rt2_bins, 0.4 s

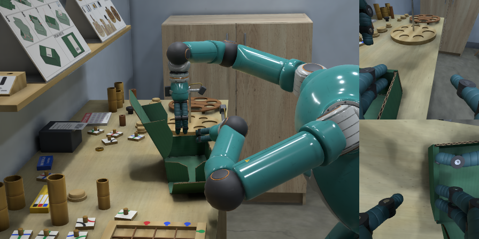R 516 -149 94, 0 1 -100, -15 99 1, 47, tips 0 -32 145, 12 32 146, -12 31 147. L 400 -125 68, 22 -89 -39, -97 -22 -5, 94, tips 0 56 146, 12 -55 147, -12 -55 147. Base. Camera 367 1558 635, 8 -95 -29, -100 -8 -3

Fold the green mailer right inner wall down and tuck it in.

0 128 128 124 128 128 128 160 128 128 128 128 128 128 128 128 128 128 128 128 128 128 128 71 128 128 128 128 128 128 128 128 128 128 128 128
